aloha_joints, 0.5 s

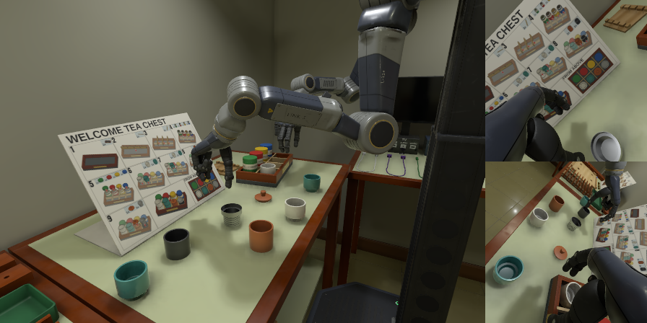R joints 37 40 -96 99 53 -59 -24, 347 43 140, 1 0 -100, 12 99 0, 69, tips 15 5 124, 23 89 125, 6 89 125, -10 40 66, -22 40 59. L joints 66 11 -25 93 34 -80 -50, 419 398 128, 0 -1 -100, -98 19 0, 69, tips 15 -5 124, 23 -88 126, 6 -89 126, -10 -40 66, -21 -39 60. Torso joints 745. Base. Camera 47 896 368, 48 -82 -30, -87 -50 -3
[1.156, 0.195, -0.439, 1.627, 0.589, -1.390, -0.880, 0.72, 0.015, -0.005, 0.124, 0.023, -0.088, 0.126, 0.006, -0.089, 0.126, -0.010, -0.040, 0.066, -0.021, -0.039, 0.060, 0.654, 0.692, -1.678, 1.730, 0.929, -1.022, -0.419, 0.72, 0.015, 0.005, 0.124, 0.023, 0.089, 0.125, 0.006, 0.089, 0.125, -0.010, 0.040, 0.066, -0.022, 0.040, 0.059, 0.745, 0.000, 0.000, 0.000]

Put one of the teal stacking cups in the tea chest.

[1.183, 0.375, -0.333, 1.407, 0.520, -1.252, -0.683, 0.71, 0.015, -0.005, 0.124, 0.023, -0.089, 0.126, 0.006, -0.089, 0.126, -0.010, -0.040, 0.066, -0.021, -0.039, 0.060, 0.542, 0.676, -1.766, 1.714, 1.020, -1.017, -0.630, 0.72, 0.015, 0.004, 0.124, 0.023, 0.089, 0.125, 0.006, 0.089, 0.125, -0.010, 0.040, 0.066, -0.021, 0.040, 0.059, 0.745, 0.000, 0.000, 0.000]
